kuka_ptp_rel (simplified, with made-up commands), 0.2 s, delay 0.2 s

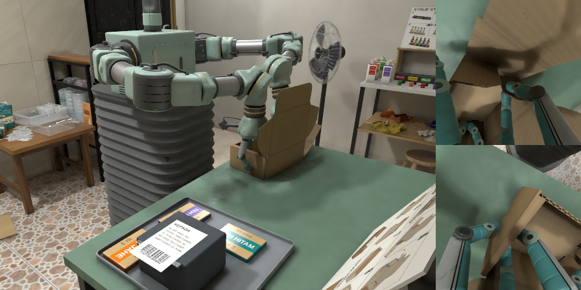R joints 88 25 -92 97 120 -103 22, 504 -80 31, 1 3 -100, 13 99 3, 8, tips 0 -24 145, 5 -2 148, -5 -2 148. L joints 95 30 -101 108 101 -90 -15, 533 101 49, 30 -4 -95, 53 84 13, 68, tips 0 4 145, 98 -56 127, -6 -8 140. Torso joints 292. Base. Camera 958 -859 454, -56 74 -38, 80 60 1

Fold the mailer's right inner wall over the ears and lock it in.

R: GRIP(15.0)
L: PTP_REL {A1 -0.46, A2 0.56, A3 -0.19, A4 1.98, A5 -3.05, A6 0.24, A7 2.14}
L: GRIP(78.0)
L: SET_thumb({thumb_x 0.0, thumb_y -1.4, thumb_z -1.5})
L: SET_index({index_x 0.0, index_y -1.1, index_z 0.4})
